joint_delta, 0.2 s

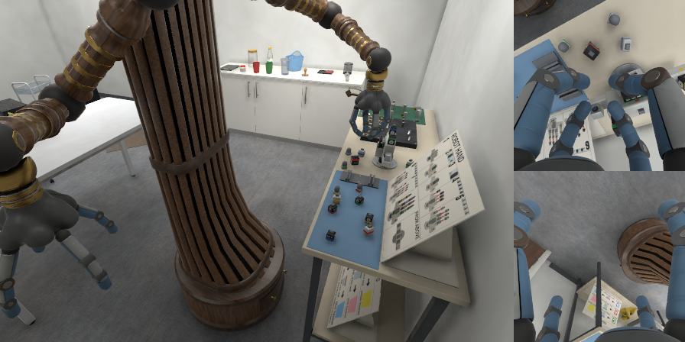R joints -13 -52 75 128 52 -102 -129, 49 -639 981, 0 0 -100, 0 100 0, 195, tips 0 -110 179, 109 0 179, 0 109 179, -109 0 179. L joints 68 74 -115 116 61 -74 -13, 550 319 944, 6 0 -100, -36 93 -2, 44, tips 0 32 179, 31 0 179, 0 -32 179, -32 0 179. Torso joints 504. Base. Camera 581 -784 1448, -37 74 -56, 90 43 -3

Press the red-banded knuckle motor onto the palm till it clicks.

Rt500500500i500500500m500500500r500500500 L511462454502423497573501t500499500i500500500m500501500r500500500 B500500500
